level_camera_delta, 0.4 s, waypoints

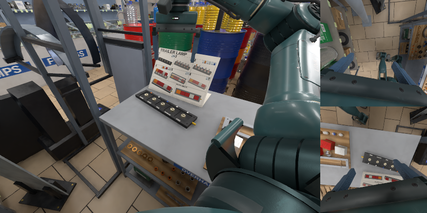R 47 124 431, 0 100 1, -97 0 23, 110. L -514 121 -25, 1 100 1, 78 -1 63, 110. Base. Head -39 38. Camera 477, 0 61 79, 100 0 0

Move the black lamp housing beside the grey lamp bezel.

R493558541500553500500 L500500500 B500500500 E500500
